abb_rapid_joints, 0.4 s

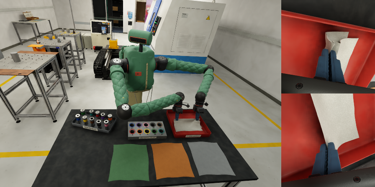R joints 77 10 -91 111 59 -99 24, 613 188 907, 32 -8 -94, 91 -25 33, 2. L joints 79 74 -92 125 67 -67 -50, 662 376 908, 32 -8 -95, 91 -24 33, 2. Torso joints 675. Base. Camera 1300 -472 1747, -77 32 -56, 34 94 7
T_ROB_R: MoveAbsJ [77.3,9.6,-91.1,110.6,59.1,-99.3,24.3], vmax, fine, tool0;
T_ROB_R: g_MoveTo 2.4;
T_ROB_L: MoveAbsJ [79.4,74.0,-91.9,124.9,67.5,-66.9,-49.7], vmax, fine, tool0;
T_ROB_L: g_MoveTo 2.2;
Set_torso [674.8];
Set_base [0.0,0.0,0.0];

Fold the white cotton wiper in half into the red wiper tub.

T_ROB_R: MoveAbsJ [77.1,7.1,-94.5,113.5,55.3,-101.5,30.0], vmax, fine, tool0;
T_ROB_R: g_MoveTo 0.2;
T_ROB_L: MoveAbsJ [76.8,78.8,-93.1,129.6,61.4,-61.8,-47.8], vmax, fine, tool0;
T_ROB_L: g_MoveTo 0.0;
Set_torso [675.6];
